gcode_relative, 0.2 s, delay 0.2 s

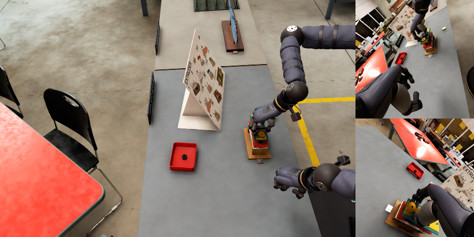R 464 59 963, 0 0 -100, 98 20 0, 13, tips 9 32 123, 24 63 125, 6 58 124, -10 40 60, -21 40 55. L 361 324 1000, 0 0 -100, -76 65 0, 13, tips 17 -27 106, 17 -68 108, 7 -43 74, -10 -40 66, -21 -39 59. Base. Camera 487 973 1923, 23 -68 -70, -96 -25 -7

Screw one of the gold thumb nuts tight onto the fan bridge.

T1 G91 G1 X-0.5 Y0.3 Z0.2 A0.1 B-0.1 C-17.4 S0.0
T1 M100 (thumb) -3.4 1.5 -0.4
T1 M100 (middle) 0.0 -3.3 -0.3
T1 M100 (little) -0.4 1.1 -1.4
